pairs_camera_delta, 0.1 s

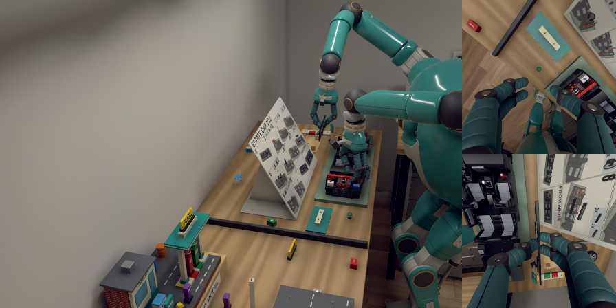R 347 -115 1757, -3 87 48, -95 -17 25, 0, tips 0 -8 144, 12 7 146, -12 6 146. L 370 58 1416, 6 89 46, -36 -41 84, 34, tips 0 26 145, 12 -25 146, -12 -25 147. Base. Camera 1688, -6 -89 -46

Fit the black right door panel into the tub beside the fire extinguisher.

R: position x=+7 y=+27 z=-53 rotation rx=-0.4 ry=+0.3 rz=-0.5 grip=+1 thumb thumb_x=+0 thumb_y=+23 thumb_z=-14 index index_x=+0 index_y=-18 index_z=-9 middle middle_x=+0 middle_y=-20 middle_z=-10 | L: position x=+0 y=+0 z=+0 rotation rx=+0.1 ry=+0.0 rz=+0.0 grip=+1 thumb thumb_x=+0 thumb_y=+0 thumb_z=+0 index index_x=+0 index_y=+0 index_z=+0 middle middle_x=+0 middle_y=+0 middle_z=+0 | base forward=+0 left=+0 turn_left=+0.0
